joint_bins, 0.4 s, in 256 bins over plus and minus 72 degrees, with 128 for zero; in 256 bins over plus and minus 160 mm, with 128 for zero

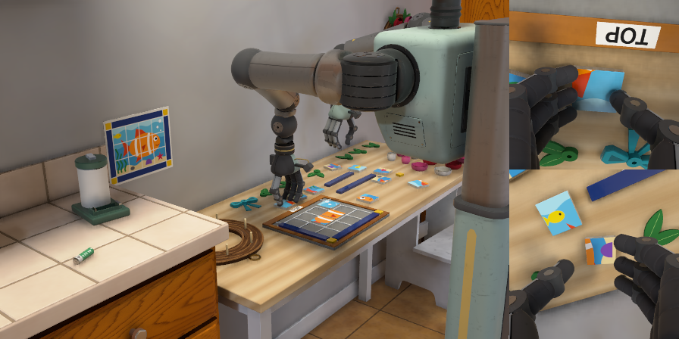R joints 100 33 -126 61 -66 22 39, 654 -362 825, 1 1 -100, 15 99 1, 39, tips 0 -29 145, 23 27 146, 0 27 146, -23 27 146. L joints 91 6 -118 78 -62 6 81, 548 15 744, 1 -1 -100, -13 99 -1, 31, tips 0 25 144, 23 -24 146, 0 -24 146, -23 -24 146. Torso joints 672. Base. Camera -686 1192 1410, 72 -62 -32, -66 -75 -3

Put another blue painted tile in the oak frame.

128 128 128 129 128 128 128 78 128 128 128 128 128 128 128 128 128 128 128 128 132 131 131 134 125 128 131 32 128 125 127 128 128 128 128 130 128 128 130 128 128 128 128 128
